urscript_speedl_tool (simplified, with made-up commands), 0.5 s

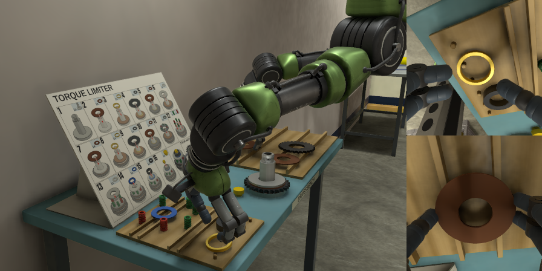R 119 347 1134, 0 100 0, 85 0 -53, 81, tips 0 -49 145, 12 49 146, -12 49 146. L 25 351 613, 17 98 11, -55 0 83, 44, tips 0 32 130, 12 -30 130, -12 -30 131. Base. Camera 392, 0 28 96, 100 0 0

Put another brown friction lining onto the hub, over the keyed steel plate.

right: speedl(in_tool([-0.164, 0.138, -0.074, 0.00, 0.00, 0.00]), a=5)
right: rq_move(121)
right: set_thumb([0.000, 0.000, 0.000])
right: set_index([0.000, 0.000, 0.000])
right: set_middle([0.000, 0.000, 0.000])
left: speedl(in_tool([0.000, 0.000, 0.000, 0.00, 0.00, 0.00]), a=5)
left: rq_move(166)
left: set_thumb([0.000, 0.000, 0.000])
left: set_index([0.000, 0.000, 0.000])
left: set_middle([0.000, 0.000, 0.000])
set_base([0.000, 0.000, 0.000])
